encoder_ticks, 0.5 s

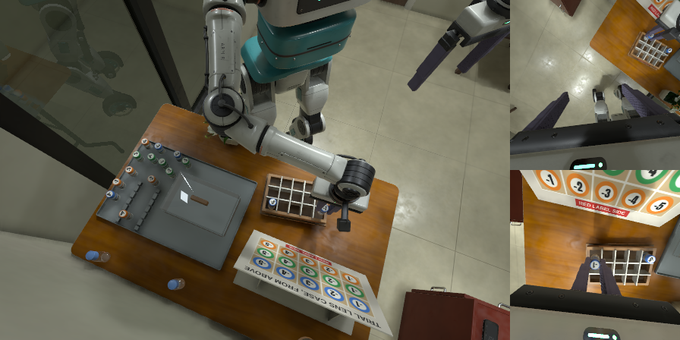R joints 76 25 -82 69 -102 87 84, 563 -158 99, 0 1 -100, -65 -76 -1, 22. L joints 106 32 -74 97 -72 112 -109, 420 133 379, 0 0 -100, 0 -100 0, 128. Torso joints 366. Base. Camera 652 -419 852, -34 15 -93, 38 93 1
2915,2329,1119,2831,886,3043,3005,22,3254,2410,1206,3155,1227,3320,808,128,366,0,0,2048

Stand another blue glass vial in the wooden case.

2875,2317,1101,2801,859,2994,2995,10,3254,2410,1206,3155,1227,3320,808,128,366,0,0,2048
